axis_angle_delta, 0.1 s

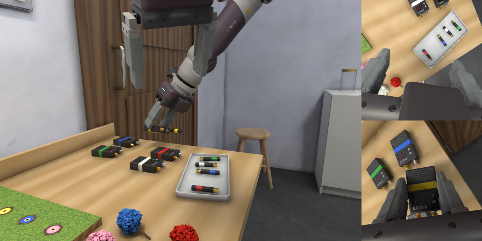R 687 -92 70, 59 6 -80, -36 -88 -33, 44. L 513 160 222, 24 -37 -90, -64 -75 14, 94. Camera 350 485 228, 40 -89 -22, -91 -41 -1

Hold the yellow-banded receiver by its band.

right position: -0.9 0.6 1.8; rotation: 0.79 0.10 -0.60 9.1; gripper: 3.4
left position: -0.2 -1.6 -0.4; rotation: -0.16 -0.93 -0.32 4.9; gripper: 8.9
